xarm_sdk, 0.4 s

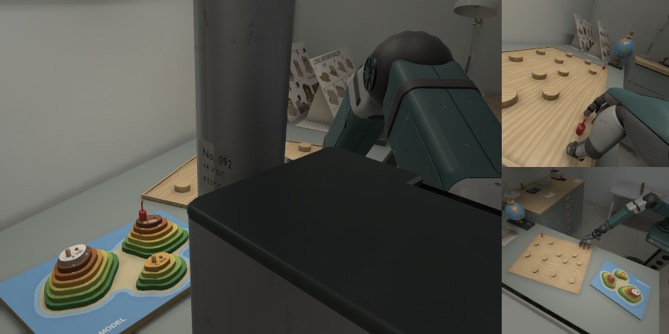R 518 572 27, -13 38 -92, 93 37 2, 38, tips 15 10 124, 15 84 126, 6 44 74. Base. Camera -224 -1 541, 64 65 -40, 72 -70 3
arm.set_servo_cartesian([518.2, 572.0, 27.0, 178.6, -23.4, 112.2])
arm.set_gripper_position(340)
arm.move_thumb(15.0, 10.3, 124.2)
arm.move_index(15.1, 83.6, 125.6)
arm.move_middle(6.0, 43.6, 73.9)
base.move(0.0, 0.0, 0.0)

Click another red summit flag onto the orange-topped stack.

arm.set_servo_cartesian([518.5, 572.4, 25.2, 178.6, -23.4, 112.2])
arm.set_gripper_position(294)
arm.move_thumb(15.0, 16.3, 124.2)
arm.move_index(15.1, 78.6, 125.6)
arm.move_middle(6.2, 43.9, 73.2)
